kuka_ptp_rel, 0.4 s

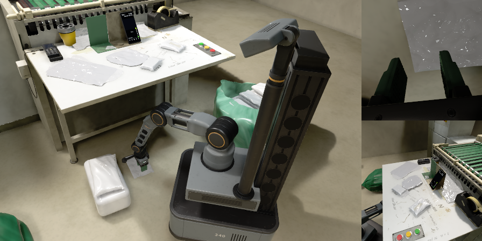R joints 23 90 67 -8 24 -55, 496 -192 69, -4 -5 -100, 65 -76 1, 46. Torso joints 23. Camera 118 931 1376, 10 -77 -62, -99 -17 4

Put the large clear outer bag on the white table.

PTP_REL {A1 1.46, A2 0.71, A3 -2.64, A4 6.70, A5 0.97, A6 -4.51}
